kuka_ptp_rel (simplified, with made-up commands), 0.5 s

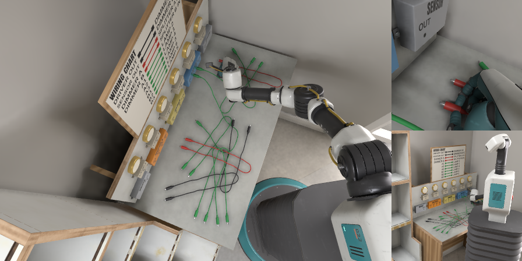R joints -7 50 58 10 -55 125, 262 -760 776, 32 -17 -93, -49 -87 0, 1, tips 18 35 105, 19 57 107, 7 44 67, -10 40 60, -21 40 54. Torso joints 384. Base. Camera 403 -122 1985, 1 -29 -96, -99 15 -6

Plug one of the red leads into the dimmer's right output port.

PTP_REL {A1 -3.79, A2 3.10, A3 4.93, A4 2.68, A5 -2.57, A6 1.95}
GRIP(0.0)
SET_thumb({thumb_x 0.1, thumb_y 0.9, thumb_z 0.4})
SET_middle({middle_x 0.0, middle_y 1.1, middle_z -2.7})
SET_ring({ring_x 0.1, ring_y 1.7, ring_z -2.9})
SET_little({little_x -0.3, little_y 1.2, little_z -1.4})
